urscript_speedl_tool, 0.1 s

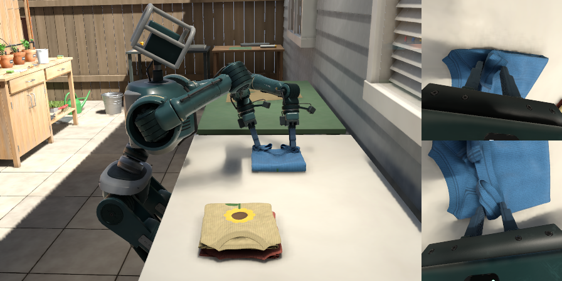R 169 530 1644, 29 91 -30, -8 -29 -96, 32. L 307 534 1635, 3 95 -30, -9 -30 -95, 35. Base. Camera 1387, -1 30 95, 100 3 0

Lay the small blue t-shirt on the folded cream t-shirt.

speedl(in_tool([0.004, -0.003, -0.003, 0.14, 0.02, 0.05]), a=5) # right
rq_move(132) # right
speedl(in_tool([0.004, -0.004, -0.007, 0.15, 0.03, 0.01]), a=5) # left
rq_move(133) # left
set_base([0.000, 0.000, 0.00])
